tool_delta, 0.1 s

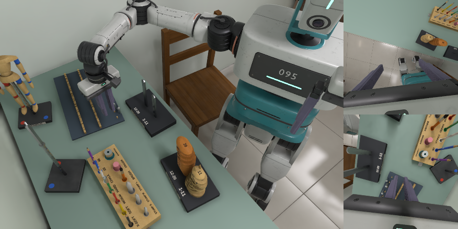R -232 744 586, -1 100 0, -73 -1 -69, 21. L 330 466 283, 0 100 0, -86 0 51, 128. Base. Camera 884, 0 80 60, 100 0 0

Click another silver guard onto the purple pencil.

R464473521501500514500 L500500500500500500500 B500500500
